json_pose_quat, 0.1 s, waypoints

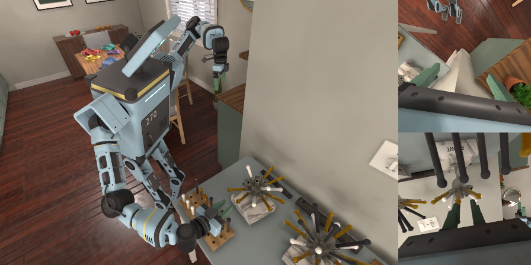R 563 -282 984, 40 90 -19, -91 41 -2, 27. L 341 290 1216, 0 0 -100, 0 100 0, 110. Base. Camera 678 -714 1742, -34 69 -64, 92 39 -6
{"right": {"position": [0.563, -0.282, 0.984], "rotation": [0.539, -0.427, 0.642, 0.339], "gripper": 0.027}, "left": {"position": [0.341, 0.290, 1.216], "rotation": [0.001, -0.001, 1.000, 0.000], "gripper": 0.110}, "base": [0.000, 0.000, 0.000]}

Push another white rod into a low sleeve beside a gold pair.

{"right": {"position": [0.508, -0.289, 0.971], "rotation": [0.466, -0.481, 0.685, 0.288]}, "left": {"rotation": [0.004, 0.005, 1.000, -0.001]}}
